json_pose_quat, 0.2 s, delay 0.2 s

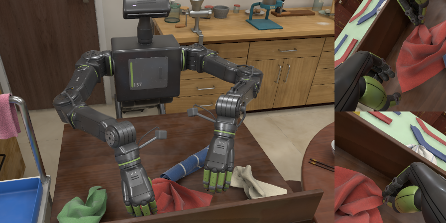R 704 -85 830, 1 21 -98, 100 7 3, 0, tips 15 40 125, 22 50 126, 4 49 125, -13 47 122, -27 49 110. L 655 97 854, 1 1 -100, -87 50 0, 32, tips 15 -23 124, 21 -70 125, 4 -71 125, -12 -71 122, -28 -73 109. Base. Camera 1238 -160 1496, -82 18 -54, 20 98 1
{"right": {"position": [0.704, -0.085, 0.830], "rotation": [0.066, -0.678, -0.728, -0.080], "gripper": 0.000, "thumb": [0.015, 0.040, 0.125], "index": [0.022, 0.050, 0.126], "middle": [0.004, 0.049, 0.125], "ring": [-0.013, 0.047, 0.122], "little": [-0.027, 0.049, 0.110]}, "left": {"position": [0.655, 0.097, 0.854], "rotation": [0.005, -0.500, 0.866, 0.003], "gripper": 0.032, "thumb": [0.015, -0.023, 0.124], "index": [0.021, -0.070, 0.125], "middle": [0.004, -0.071, 0.125], "ring": [-0.012, -0.071, 0.122], "little": [-0.028, -0.073, 0.109]}, "base": [0.000, 0.000, 0.000]}

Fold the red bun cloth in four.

{"right": {"position": [0.703, -0.089, 0.837], "rotation": [0.090, -0.680, -0.718, -0.117], "thumb": [0.016, 0.053, 0.121], "index": [0.021, 0.042, 0.123], "middle": [0.004, 0.047, 0.124], "ring": [-0.013, 0.048, 0.122], "little": [-0.027, 0.050, 0.110]}, "left": {"position": [0.656, 0.091, 0.844], "rotation": [0.004, -0.606, 0.795, 0.004], "thumb": [0.015, -0.024, 0.124], "little": [-0.028, -0.072, 0.109]}}
